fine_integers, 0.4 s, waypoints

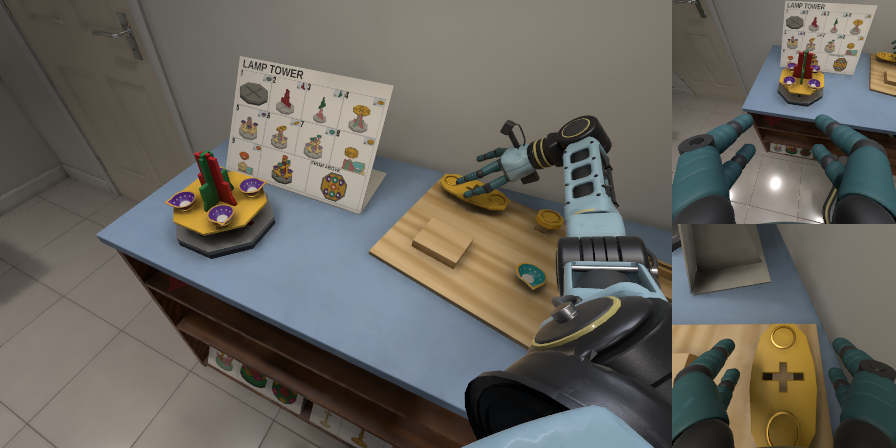R 456 -681 882, 69 21 -70, 29 -96 0, 102, tips 19 -59 131, 19 59 131, -19 59 131, -19 -59 131. L 546 204 1095, 53 -62 -57, -76 -64 -1, 64, tips 19 40 131, 19 -40 131, -19 -40 131, -19 40 131. Base. Head -34 45. Camera 120 -47 1352, 58 -39 -71, -56 -83 0
45607,-68081,88234,-27661,-4023,-11648,10185,1856,-5914,13108,1857,5891,13112,-1857,5918,13115,-1857,-5929,13091,54644,20393,109545,22574,-10539,11787,6358,1858,3981,13130,1857,-3997,13112,-1857,-4029,13074,-1857,4013,13122,0,0,0,-5934,7858

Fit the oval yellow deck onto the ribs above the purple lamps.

45609,-67906,85534,-27865,-4081,-11469,10199,1856,-5952,13121,1857,5874,13071,-1857,5851,13086,-1857,-5923,13059,54628,20397,109558,22566,-10532,11789,6348,1857,4001,13130,1857,-4003,13143,-1857,-4037,13067,-1857,4033,13118,0,-3,0,-5932,7858
